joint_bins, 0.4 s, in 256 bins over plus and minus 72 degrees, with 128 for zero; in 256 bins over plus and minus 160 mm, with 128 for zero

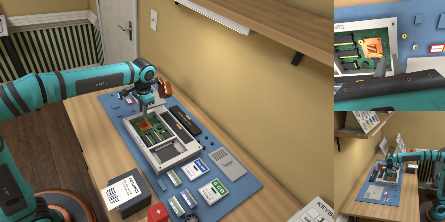R joints 10 -1 99 0 82 -2, 644 -99 77, 0 0 -100, 14 99 0, 19. Base. Camera 134 -617 743, 60 44 -67, 65 -75 8

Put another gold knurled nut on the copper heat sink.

107 129 127 128 129 156 51 128 128 128
